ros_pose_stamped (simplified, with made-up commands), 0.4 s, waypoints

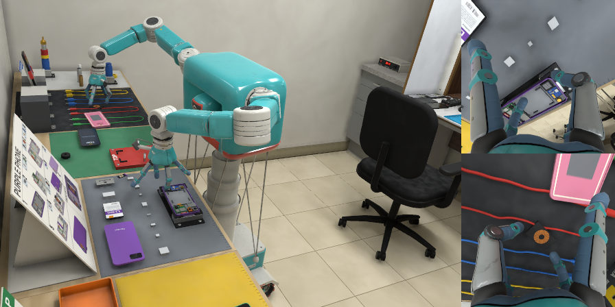R 382 -560 37, 5 7 -100, 80 -60 0, 62, tips 0 -38 123, 92 0 112, 0 38 123, -92 0 112. L 403 249 65, 1 0 -100, 0 -100 0, 57, tips 0 36 123, 92 0 113, 0 -35 123, -94 0 111. Base. Camera 833 1233 740, -50 -73 -46, -85 52 11
right_pose: {position: {x: 0.3824, y: -0.5598, z: 0.0366}, orientation: {x: -0.894, y: -0.446, z: -0.037, w: 0.018}}
right_gripper: {position: 0.0623}
right_thumb: {thumb_x: 0.0000, thumb_y: -0.0381, thumb_z: 0.1232}
right_index: {index_x: 0.0919, index_y: 0.0000, index_z: 0.1123}
right_middle: {middle_x: 0.0000, middle_y: 0.0375, middle_z: 0.1229}
right_ring: {ring_x: -0.0919, ring_y: 0.0000, ring_z: 0.1123}
left_pose: {position: {x: 0.4029, y: 0.2486, z: 0.0652}, orientation: {x: 1.000, y: 0.001, z: 0.003, w: 0.002}}
left_gripper: {position: 0.0573}
left_thumb: {thumb_x: 0.0000, thumb_y: 0.0358, thumb_z: 0.1232}
left_index: {index_x: 0.0916, index_y: 0.0000, index_z: 0.1125}
left_middle: {middle_x: 0.0000, middle_y: -0.0348, middle_z: 0.1230}
left_ring: {ring_x: -0.0936, ring_y: 0.0000, ring_z: 0.1109}
base: {forward: 0.0000, left: 0.0000, turn_left: 0.000}

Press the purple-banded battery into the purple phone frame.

right_pose: {position: {x: 0.3819, y: -0.5597, z: 0.0367}, orientation: {x: -0.892, y: -0.451, z: -0.038, w: 0.019}}
right_thumb: {thumb_x: 0.0000, thumb_y: -0.0380, thumb_z: 0.1231}
right_index: {index_x: 0.0958, index_y: 0.0000, index_z: 0.1084}
right_middle: {middle_x: 0.0000, middle_y: 0.0379, middle_z: 0.1229}
right_ring: {ring_x: -0.0958, ring_y: 0.0000, ring_z: 0.1084}
left_pose: {position: {x: 0.4533, y: 0.2540, z: 0.0696}, orientation: {x: 0.965, y: 0.261, z: 0.001, w: 0.001}}
left_gripper: {position: 0.0574}
left_thumb: {thumb_x: 0.0000, thumb_y: 0.0361, thumb_z: 0.1233}
left_index: {index_x: 0.0961, index_y: 0.0000, index_z: 0.1084}
left_middle: {middle_x: 0.0000, middle_y: -0.0351, middle_z: 0.1229}
left_ring: {ring_x: -0.0959, ring_y: 0.0000, ring_z: 0.1087}
base: {forward: -0.0003, left: 0.0000, turn_left: 0.000}
